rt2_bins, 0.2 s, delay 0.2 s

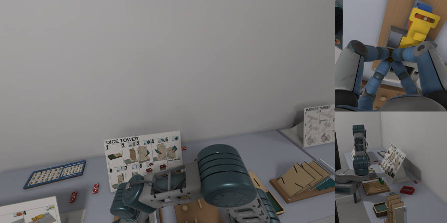R 133 349 91, 0 0 -100, 100 -1 0, 13, tips 0 -18 155, 15 0 154, 0 15 154, -15 0 154. Base. Camera 24 188 777, 78 23 -58, 29 -96 0

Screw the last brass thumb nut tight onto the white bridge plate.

0 128 128 126 128 128 128 196 128 128 128 128 128 128 128 128 128 129 128 127 128 128 128
